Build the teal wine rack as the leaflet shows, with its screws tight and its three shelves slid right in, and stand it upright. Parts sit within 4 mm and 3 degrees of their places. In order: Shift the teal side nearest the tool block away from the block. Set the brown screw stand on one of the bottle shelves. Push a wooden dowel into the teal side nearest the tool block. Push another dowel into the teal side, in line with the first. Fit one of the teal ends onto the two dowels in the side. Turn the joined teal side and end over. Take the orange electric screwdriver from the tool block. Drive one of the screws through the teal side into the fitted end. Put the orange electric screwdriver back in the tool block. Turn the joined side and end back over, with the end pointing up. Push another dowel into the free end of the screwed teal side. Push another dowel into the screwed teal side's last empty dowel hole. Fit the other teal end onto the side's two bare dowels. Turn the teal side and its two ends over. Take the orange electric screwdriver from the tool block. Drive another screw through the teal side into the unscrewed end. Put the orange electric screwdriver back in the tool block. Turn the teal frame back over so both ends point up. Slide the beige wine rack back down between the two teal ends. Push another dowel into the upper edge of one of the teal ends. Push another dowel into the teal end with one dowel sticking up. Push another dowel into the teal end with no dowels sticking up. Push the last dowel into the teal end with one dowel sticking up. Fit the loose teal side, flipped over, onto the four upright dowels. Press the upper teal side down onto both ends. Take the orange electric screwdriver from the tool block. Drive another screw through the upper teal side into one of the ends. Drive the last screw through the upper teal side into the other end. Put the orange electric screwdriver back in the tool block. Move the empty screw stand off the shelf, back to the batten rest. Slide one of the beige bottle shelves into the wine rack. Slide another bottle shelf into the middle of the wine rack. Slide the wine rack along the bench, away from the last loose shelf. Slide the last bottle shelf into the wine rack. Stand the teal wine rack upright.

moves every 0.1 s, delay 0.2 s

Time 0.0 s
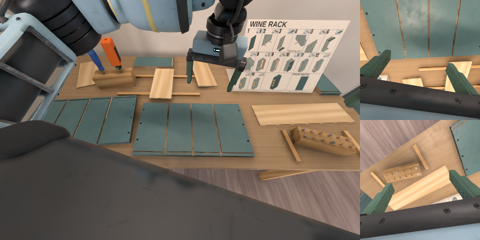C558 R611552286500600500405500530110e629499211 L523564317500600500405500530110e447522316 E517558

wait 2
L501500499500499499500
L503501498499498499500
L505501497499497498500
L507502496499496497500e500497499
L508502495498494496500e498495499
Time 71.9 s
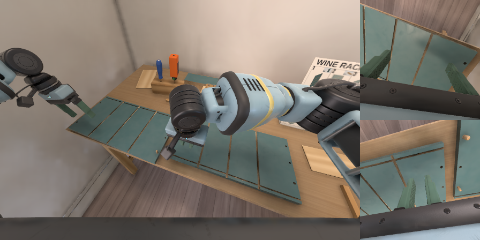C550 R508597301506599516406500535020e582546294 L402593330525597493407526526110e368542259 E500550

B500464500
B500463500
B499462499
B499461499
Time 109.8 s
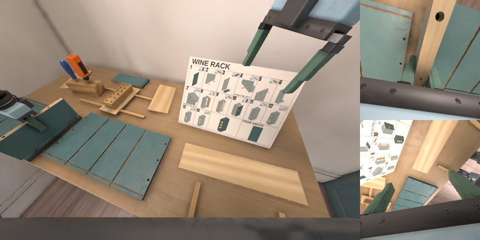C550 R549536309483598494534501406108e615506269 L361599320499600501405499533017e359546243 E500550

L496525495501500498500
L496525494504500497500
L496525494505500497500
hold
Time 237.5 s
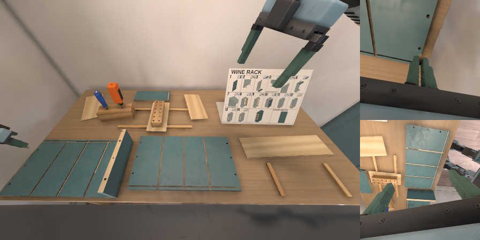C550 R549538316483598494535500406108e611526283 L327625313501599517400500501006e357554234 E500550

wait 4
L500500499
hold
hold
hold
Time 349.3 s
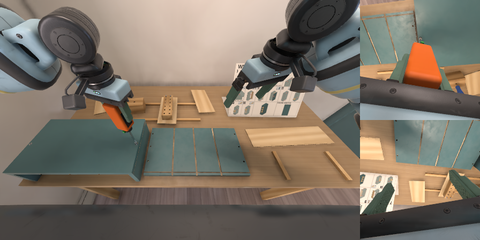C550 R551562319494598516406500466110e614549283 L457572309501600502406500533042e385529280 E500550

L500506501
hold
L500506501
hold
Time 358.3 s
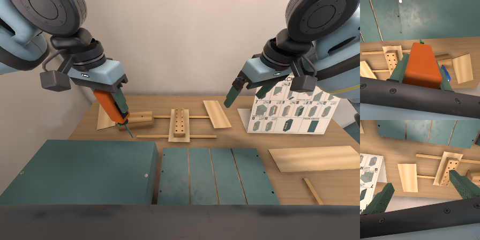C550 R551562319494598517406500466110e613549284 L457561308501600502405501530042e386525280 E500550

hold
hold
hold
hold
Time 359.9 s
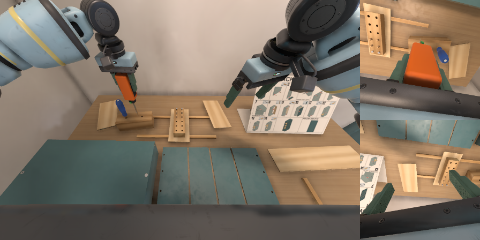C550 R551562319494598516406500466110e614549283 L451574351500600502400500503042e404531292 E500550

L498504512
hold
hold
hold
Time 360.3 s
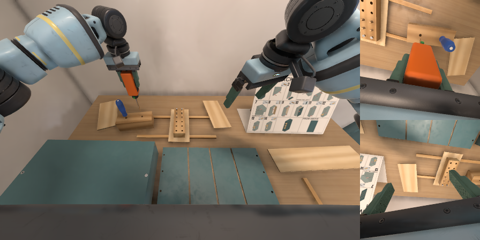C550 R551562319494598516406500466110e614549283 L450577360499600502400499497042e409533294 E500550

L501502499
L501506498
L501512497
L500516497
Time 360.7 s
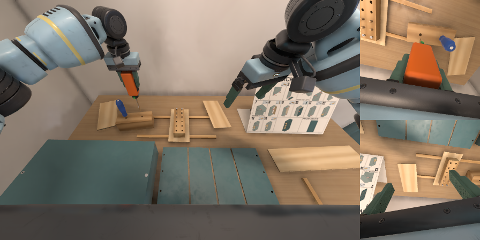C550 R551562319494598516406500466110e614549283 L450578359499600502400499497042e408533294 E500550

L500518497
L500516498
L501513499e497502498
L501510499e498502499
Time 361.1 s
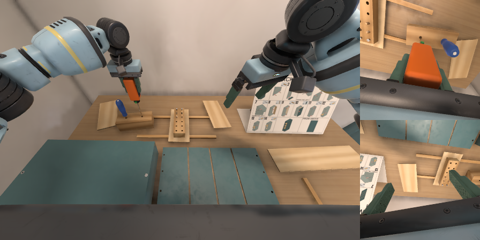C550 R551562319494598516406500466110e614549283 L450585358499600502400499497042e407537294 E500550

L500506500e499503499
L500504500e499503499
Le500500500
hold
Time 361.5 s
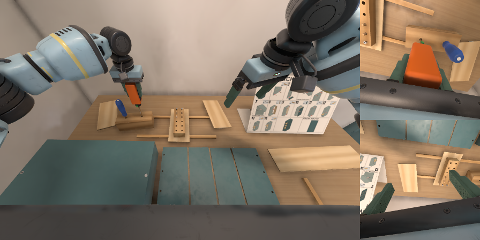C550 R551562319494598517406500466110e614549283 L450590358499600502400499497042e406538294 E500550

hold
hold
L499502500
L499505500
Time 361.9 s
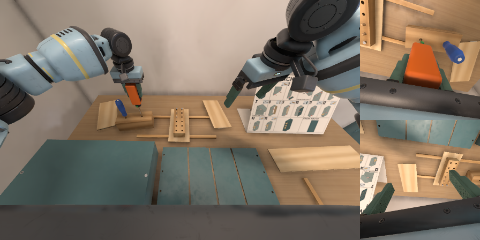C550 R551561319494598516406500466110e614549283 L450590358499600502400499497042e406538293 E500550

L500510500
L500513500
L500515499
L500516500
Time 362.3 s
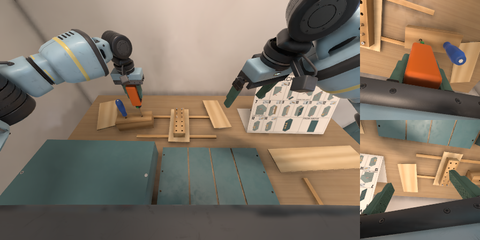C550 R551562319494598516406500466110e614549283 L450593358499600502400499497042e406540294 E500550

L500516500
L500515500
L500511500
L500506500
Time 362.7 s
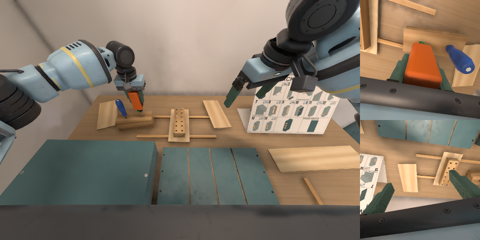C550 R551562319494598516406500466110e614549283 L450600358499600502400499497042e406544294 E500550

hold
hold
hold
L500500500500500500522
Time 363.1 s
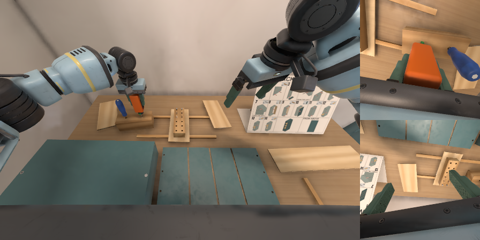C550 R551562319494598516406500466110e614549283 L450603358499600502400499497042e406545294 E500550

hold
L500499499
hold
L500500500
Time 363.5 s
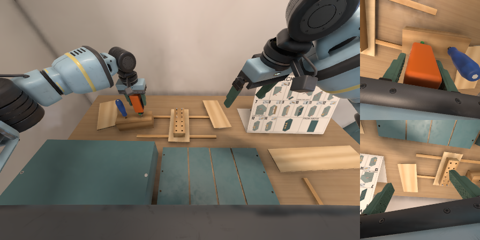C550 R551562319494598516406500466110e614549283 L450603358499600503400499497064e406545294 E500550

hold
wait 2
L500496500
L500489500
L500477500
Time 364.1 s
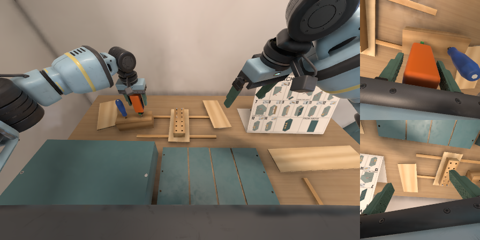C550 R551562319494598516406500466110e614549283 L450603358499600502400499497064e406544294 E500550

L500465500e499480498
L500456499
L500454500
L501461500
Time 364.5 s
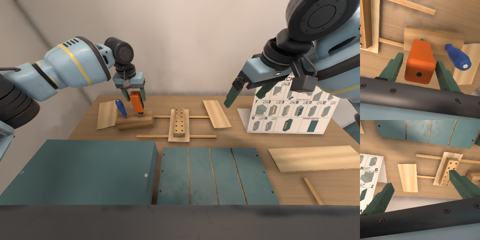C550 R551562319494598516406500466110e614549283 L450591358499600503400499497064e406537293 E500550

L501472500
L501485500500500500500
L500494500
hold
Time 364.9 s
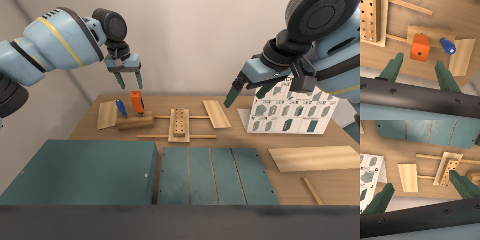C550 R551562319494598516406500466110e614549283 L450577358499600503400499497064e408532293 E500550

hold
B498500501
B491500503
B482501506
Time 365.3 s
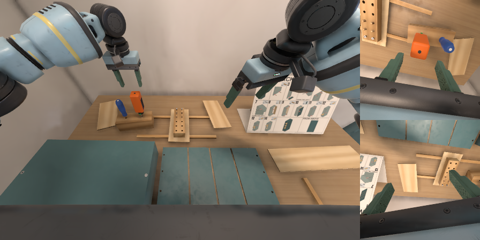C550 R551562319494598516406500466110e614549283 L450576358499600503400499497064e408532293 E500550

B472501509
B463502512
B455502515
B448502518
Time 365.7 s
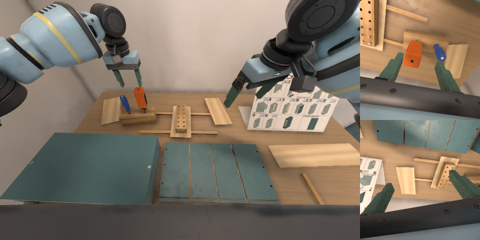C550 R551562319494598516406500466110e614549283 L450576358499600502400499497064e408532293 E500550

B442502520
B437502521
B433502523
B431502524
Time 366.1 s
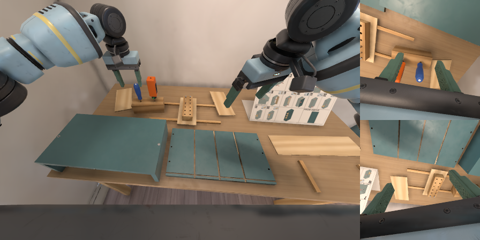C550 R551562319494598516406500466110e614549283 L450576358499600502400499497064e408532293 E500550

B430502524
B430502523
B432502523
B436502522
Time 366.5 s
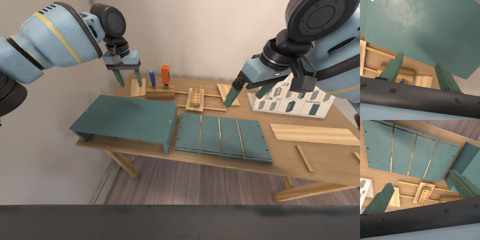C550 R551562319494598516406500466110e614549283 L450576358499600503400499497064e408532293 E500550

B440502520
B446502518
B453501516
B460501514
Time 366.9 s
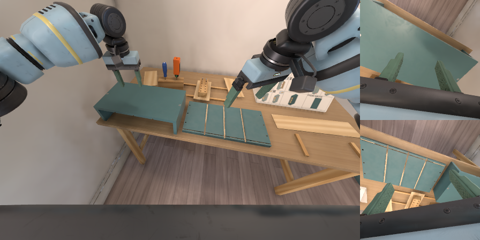C550 R551562319494598517406500466110e614549283 L450576358499600503400499497064e408532294 E500550

B468501511
B478501508
B487501504
hold
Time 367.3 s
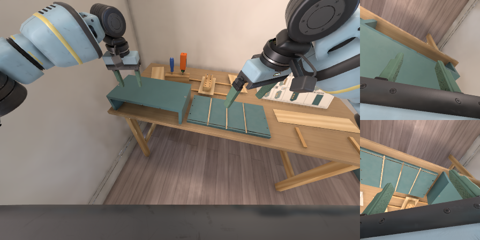C550 R551562319494598517406500466110e614549284 L450576358499600503400499497064e408532294 E500550

hold
hold
hold
hold
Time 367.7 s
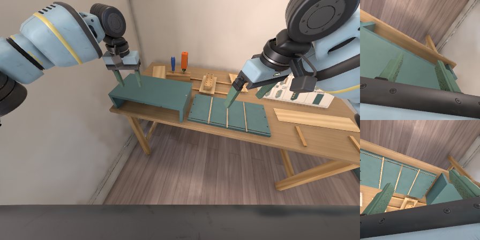C550 R551562319494598516406500466110e614549283 L450576358499600503400499497064e407532293 E500550

hold
R500504500 L500505500e500509502
R500511501499500500500e500512502 L500513500499500500500e500525504
R500519501e500519504 L500521500e500537506
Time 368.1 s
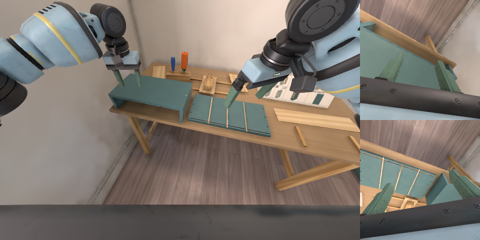C550 R551562319494598517406500466110e614549283 L451576358499600503400499497064e408533294 E500550

R500523501e502522504 L500524500e500542506
R500526500e503523502 L500526500e500543505
R500522499e502520502 L500522500500500500500e500535504
R500519500e501519503 L500519500e501529504
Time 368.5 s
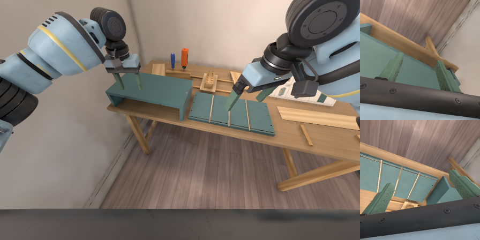C550 R551564316494599515406500466110e614550281 L450578354499600502400499497064e407542293 E500550

R500518500e501518503 L500517500e501528504
R500519500e501519503 L500519500e501529504
R500520500e501521503 L500521500e501531503
R500520500e501521503 L500520500e502530503
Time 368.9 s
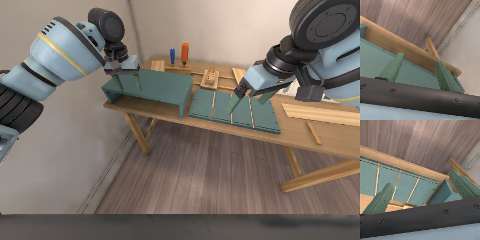C550 R551563313494599516406500466110e615549279 L450577352499600502400499497064e407545291 E500550

R500520500e501520502 L501520500e502530503
R500519500e501520502 L500519500e502529503
R500519500e501519502 L500519500e502529503
R500518500e501519503 L500518500e502528503
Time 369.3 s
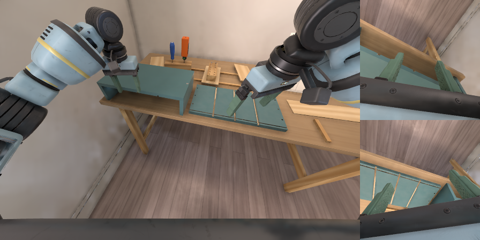C550 R551562310494599516406500466110e615548278 L450577349499600502400499497064e408549290 E500550

R500515500e500518504 L501515500501500500500e501524503
R500509500501500500500e500512503 L500508500e499514502
hold
R500500499
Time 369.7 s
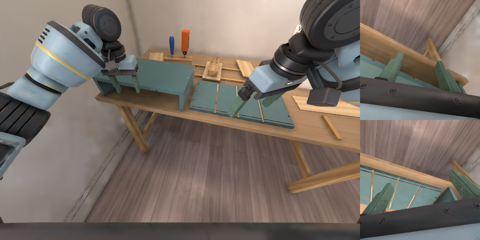C550 R551560308494598516406500466110e615547277 L450574347499600503400499497064e408550289 E500550

hold
R500501500
hold
hold
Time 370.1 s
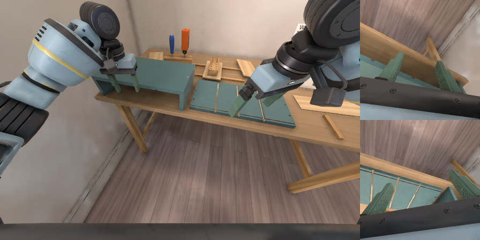C550 R551560308494598517406500466110e616547277 L450574347499600503400499497064e408550289 E500550

L501500501502499502500
L503498504504498504500
L505496507508496507500
L506494510512495509500e503491502
L508491513517494511500e502486502
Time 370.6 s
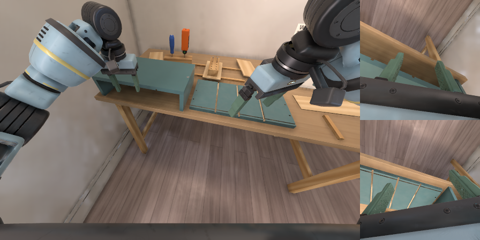C550 R551560308494598517406500466110e616547277 L451573348495600507400496495064e410549290 E500550

L511487515521493512500e504486502
L515484516525494512500e506484503
L519481516529495511500e505482502
L522478515532497509500e506481502
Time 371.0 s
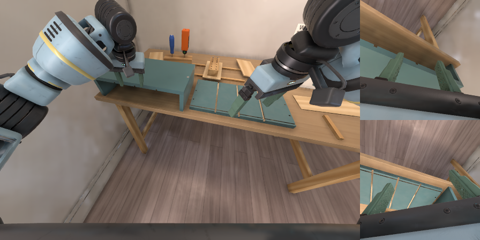C550 R551560308494598517406500466110e616547277 L455569354477592532403482482064e412543291 E500550

L526475512533500507500e505480501
L531474508534504505500e506480501
L535476503534508503500e506478500
L538478497532512501500e506476499
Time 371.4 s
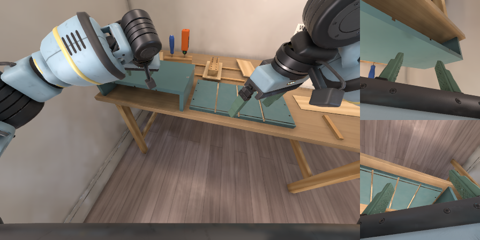C550 R551560308494598517406500466110e616547277 L465559360466564569406482470064e414535291 E500550

L539482492528515499500e505477499
L538489487524517498500e505480498
L536494483520519497500e504480497
L533498479516519497500e503482497
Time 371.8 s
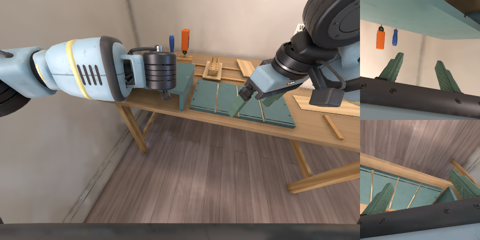C550 R551560308494598517406500466110e615547277 L482550358481526595402493483064e417525291 E500550

L528502478512518497500e504484497
L523505479508517498500e501484496
L518507480505515499500e501488497
L513507483503512499500e501489497
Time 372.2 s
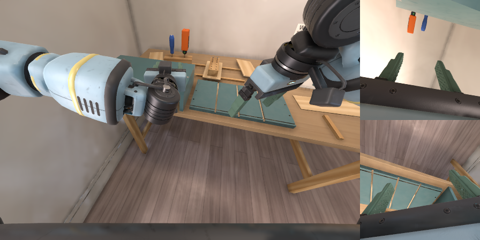C550 R551560308494598517406500466110e615547277 L495550348509505599400499509064e419518289 E500550

L509505487502509499500e501492498
L505505492501506499500e500497499
L502501497e500497499
Le500500500
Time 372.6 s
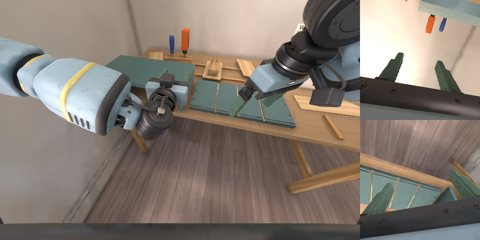C550 R551560308494598517406500466110e616547277 L500553342525500597403500525064e419515289 E500550

hold
hold
hold
hold
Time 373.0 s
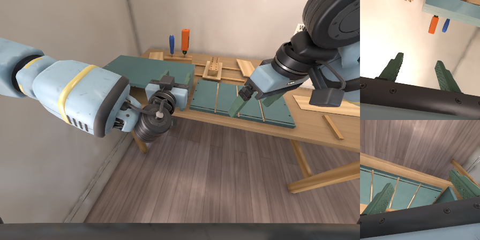C550 R551560308494598517406500466110e616547277 L500553341527500596404500527064e419515289 E500550

hold
L500500501
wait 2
L500507500500500500496
L500517500500500500490
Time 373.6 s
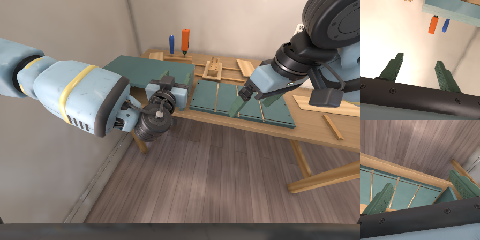C550 R551560308494598517406500466110e616547277 L500554342526500596404500526064e419515289 E500550

L500531500e507518507
L500543500500500501495e511526509
L500550500e510534509
L500553500500500500496e503547508
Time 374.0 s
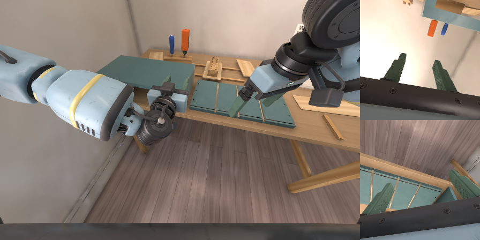C550 R551560308494598517406500466110e616547277 L500563342526500596404500526049e422522291 E500550

L499552500e496556504
L499548500e496551501
L499536500
L500524499
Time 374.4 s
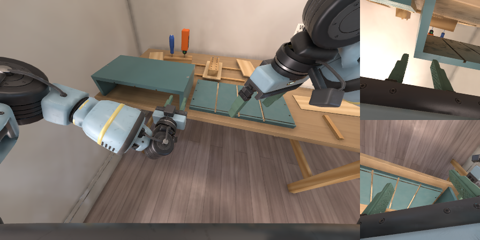C550 R551560308494598517406500466110e616547277 L500585342526500597403500526045e422544293 E500550

L501510500
hold
L500500500
hold
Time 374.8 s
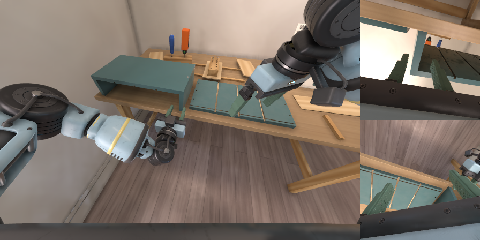C550 R551560308494598517406500466110e615547277 L500593341526500596404500526045e423549293 E500550

hold
L501499505
L503500510
L505500518e505496501
L507500525e509495502
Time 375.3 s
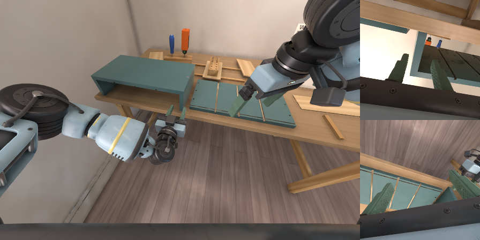C550 R551560308494598517406500466110e615547277 L501593343526500596404500526045e423548293 E500550

L508499528
L507501527
L506500526499501500500
L506500523e509498501
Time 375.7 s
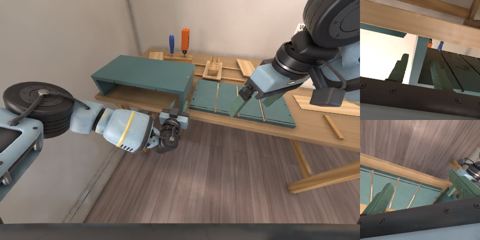C550 R551560308494598517406500466110e615547277 L504593355526500596404500526045e427548294 E500550

L505500517
L504500511
L501500505
hold
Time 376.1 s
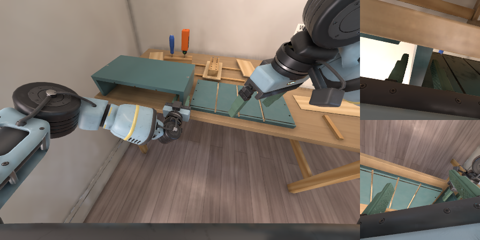C550 R551560308494598517406500466110e615547277 L506594363527500596404500527045e430549294 E500550

hold
L500500500500500500460
L500500500500500500460
L500500500500500500464
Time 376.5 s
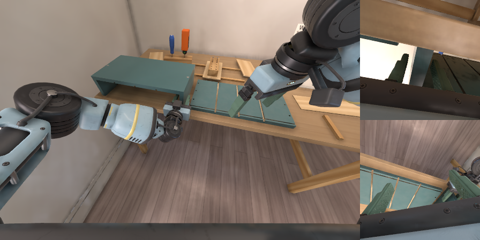C550 R551560308494598517406500466110e616547277 L506593363527500596404500527036e430548294 E500550

L498500501
hold
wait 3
L496492501500499499500
L495483502499499497500
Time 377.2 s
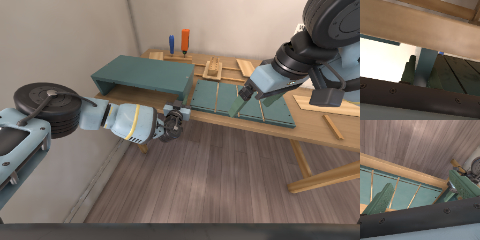C550 R551560308494598517406500466110e615547277 L507593363528501596404500528018e430549294 E500550

L492465504498498492500e487480500
L490449504497498488500e480472498
L486441504497498486500e476471496
L483441504497498486500e475471494
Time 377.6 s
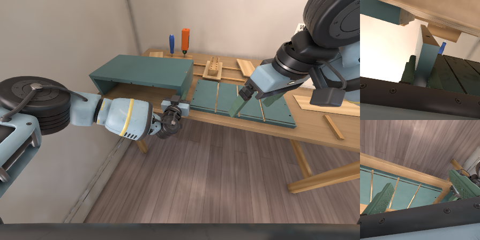C550 R551560308494598517406500466110e615547276 L504582363528501596405511528018e424542294 E500550

L481443505497498486500e474474492
L480444505496498486500e477475491
L479445505497498486500e476475489
L480446504497498486500e478478488
